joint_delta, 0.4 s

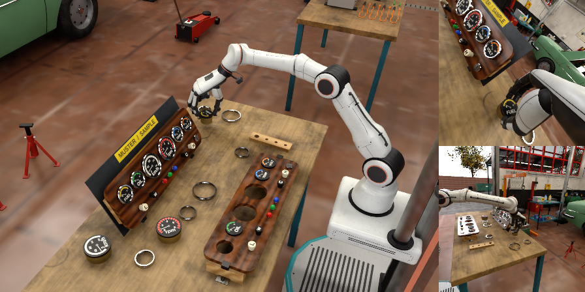R joints 16 40 60 13 68 -79, 804 -93 81, -1 0 -100, 85 53 -1, 47, tips 21 29 177, 35 96 178, 9 98 178, -14 59 81, -31 59 73. Torso joints 391. Base. Camera 183 1294 1114, 29 -73 -62, -92 -39 3

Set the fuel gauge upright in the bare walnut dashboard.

R449311755506347663485t503537490i497481495m499481493r500502498l500501499 B500500500
